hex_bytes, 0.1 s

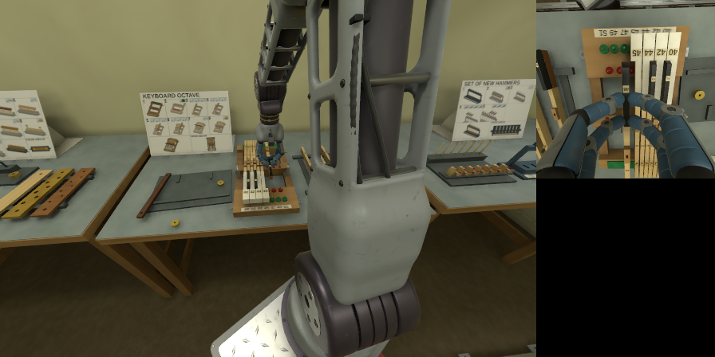R 6 396 533, 1 100 -1, -100 1 -9, 3, tips 19 -8 146, 18 11 146, -18 10 146, -18 -8 146. Base. Head -35 43. Camera 542, 0 68 74, 100 0 0

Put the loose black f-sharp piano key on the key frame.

80581A841800800800FFF800800800800800800800800800800800800800800800800800
